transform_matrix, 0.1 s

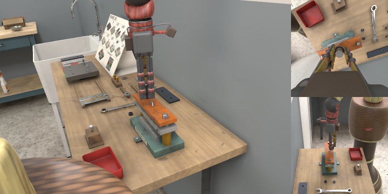R 566 -238 171, 1 0 -100, 100 -9 1, 30. Camera -88 -155 483, 88 -11 -46, -16 -98 -8
matrix: 0.087 0.996 0.008 0.566 0.996 -0.087 0.005 -0.238 0.005 0.008 -1.000 0.171; gripper: 0.030

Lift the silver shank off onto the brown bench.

matrix: 0.446 0.895 0.009 0.580 0.895 -0.446 0.002 -0.188 0.006 0.007 -1.000 0.176; gripper: 0.000
